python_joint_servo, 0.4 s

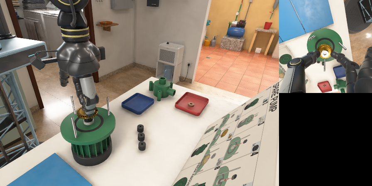R joints 59 43 68 116 -49 57 -108, 620 -80 190, -1 0 -100, -80 61 1, 32, tips 0 -29 176, 30 125 157, 0 26 178, -30 124 157. Torso joints 565. Base. Camera 896 -412 467, -29 81 -51, 94 35 3
arm.servo_j([1.032, 0.755, 1.190, 2.027, -0.855, 0.998, -1.887])
arm.gripper.move(0.032)
arm.move_thumb(0.000, -0.029, 0.176)
arm.move_index(0.030, 0.125, 0.157)
arm.move_middle(0.000, 0.026, 0.178)
arm.move_ring(-0.030, 0.124, 0.157)
torso.move(0.565)
base.move(0.000, 0.000, 0.000)

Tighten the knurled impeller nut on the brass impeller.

arm.servo_j([1.032, 0.755, 1.190, 2.027, -0.854, 0.998, -1.885])
arm.gripper.move(0.021)
arm.move_thumb(0.000, -0.027, 0.176)
arm.move_middle(0.000, 0.017, 0.178)
